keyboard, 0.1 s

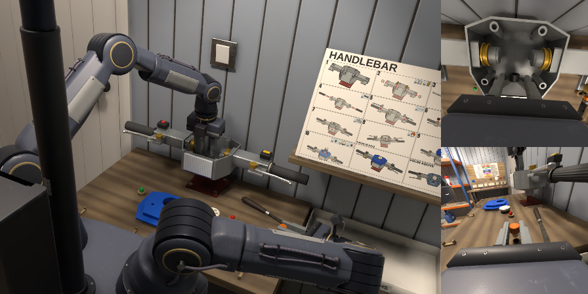R 252 794 936, -82 9 56, 56 2 82, 20. L 11 685 1157, 5 99 11, 91 0 -42, 42. Base. Camera 850, 4 50 86, 100 -9 0

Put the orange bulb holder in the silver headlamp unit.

R> a12 r10 w1 k5 e1 l3 x20 L> a3 r8 s5 e4
